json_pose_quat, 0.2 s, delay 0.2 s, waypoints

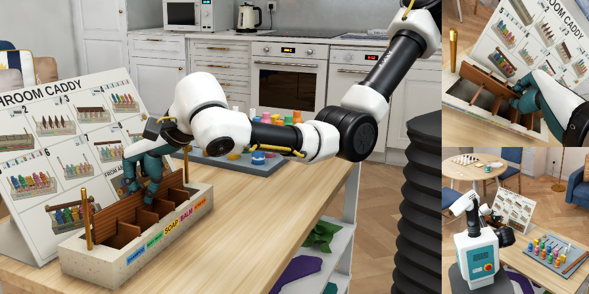R 639 -349 81, 3 -6 -100, 43 -90 7, 0, tips 15 39 124, 23 53 125, 7 54 125, -10 43 56, -22 42 51. Base. Camera 952 349 429, -54 -78 -32, -82 57 -1
{"arm": {"position": [0.639, -0.349, 0.081], "rotation": [0.031, 0.975, 0.219, 0.010], "gripper": 0.000, "thumb": [0.015, 0.039, 0.124], "index": [0.023, 0.053, 0.125], "middle": [0.007, 0.054, 0.125], "ring": [-0.010, 0.043, 0.056], "little": [-0.022, 0.042, 0.051]}, "base": [0.000, 0.000, 0.000]}

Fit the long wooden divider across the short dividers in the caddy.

{"arm": {"position": [0.638, -0.348, 0.080], "rotation": [0.032, 0.975, 0.220, 0.010], "thumb": [0.017, 0.057, 0.116], "index": [0.021, 0.042, 0.121], "middle": [0.005, 0.045, 0.120]}, "base": [0.000, 0.000, 0.001]}
